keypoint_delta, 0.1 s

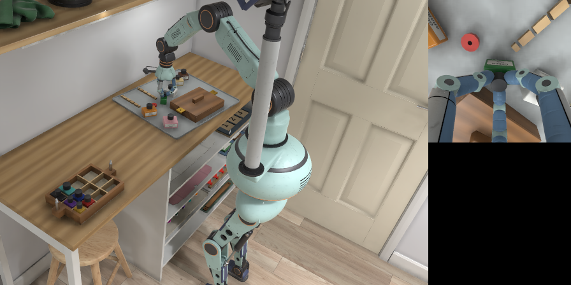R -103 1059 1735, 0 100 1, 39 -1 92, 17, tips 0 -17 145, 14 8 145, -14 8 145. Base. Camera 1115, 8 60 79, 99 -13 0

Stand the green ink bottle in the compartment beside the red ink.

R500498500506500514494500486t500515493i481489488m519490488 B500500500
